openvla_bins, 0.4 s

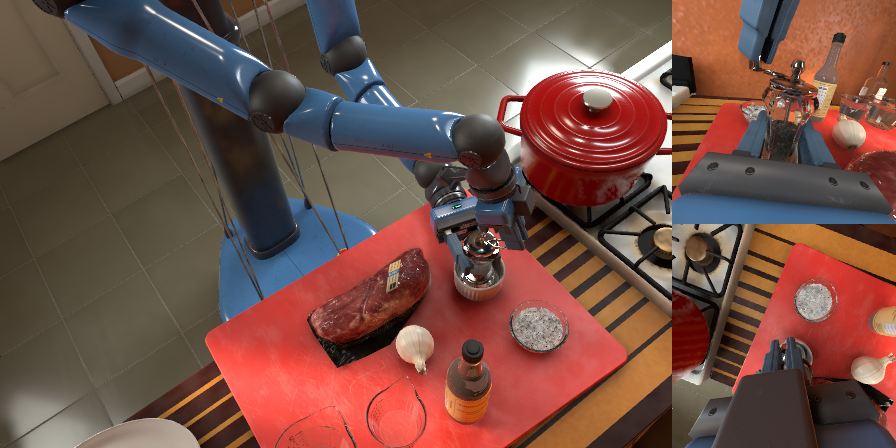R 293 23 1013, 43 62 65, -40 78 -48, 10. L 253 65 1093, 28 76 -58, -95 30 -6, 45. Camera 1046, -12 -57 -81

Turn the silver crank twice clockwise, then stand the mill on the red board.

97 152 117 128 128 128 21 128 128 128 128 128 128 95
